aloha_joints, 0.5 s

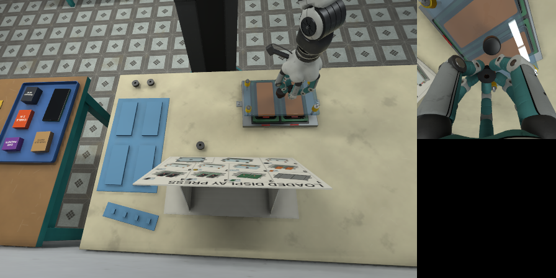R joints -35 37 103 0 40 -60, 499 305 128, 0 0 -100, -8 100 0, 23, tips 0 -19 147, 20 -7 146, 12 16 146, -11 15 146, -19 -7 146. Torso joints 780. Base. Camera 930 109 739, -39 -10 -92, -3 99 -10
[-0.605, 0.645, 1.800, 0.001, 0.697, -1.047, 0.14, 0.000, -0.019, 0.147, 0.020, -0.007, 0.146, 0.012, 0.016, 0.146, -0.011, 0.015, 0.146, -0.019, -0.007, 0.146, 0.780, 0.000, 0.000, 0.000]

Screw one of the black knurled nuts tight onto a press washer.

[-0.663, 0.631, 1.813, 0.001, 0.695, -1.363, 0.05, 0.000, -0.008, 0.141, 0.005, -0.003, 0.138, 0.003, 0.005, 0.139, -0.001, 0.005, 0.139, -0.006, -0.005, 0.140, 0.780, 0.000, 0.000, 0.000]
